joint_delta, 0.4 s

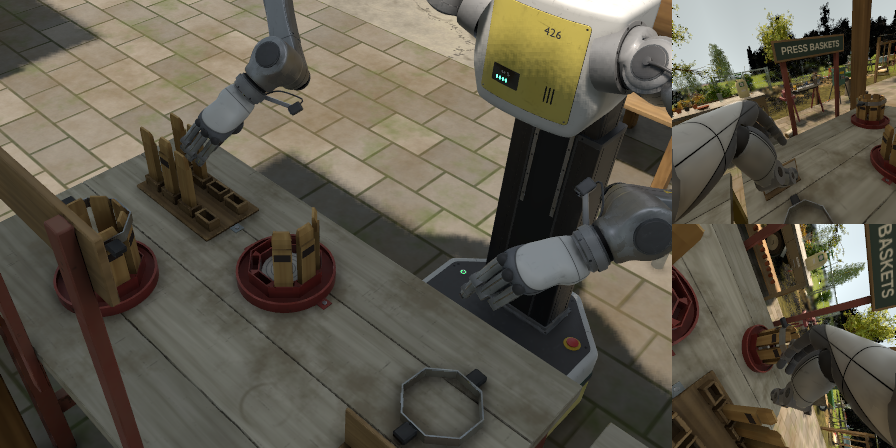R joints 98 74 -118 120 32 -61 69, 677 -354 222, 18 -52 -84, 97 25 5, 32, tips 15 27 135, 25 74 135, 6 75 135, -11 76 131. L joints 37 83 -35 122 69 -31 51, 645 290 303, 21 -51 -83, -93 17 -33, 24, tips 14 -22 134, 17 -79 135, 7 -47 80, -11 -44 71. Torso joints 705. Base. Camera 1287 653 1048, -52 -54 -66, -72 69 1

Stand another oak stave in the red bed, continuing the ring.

R454521494429534485507499t500501499i500500499m500500499r500501500 L500500500499500500499501t500499500i500501500m500500500r500500500 B500500500
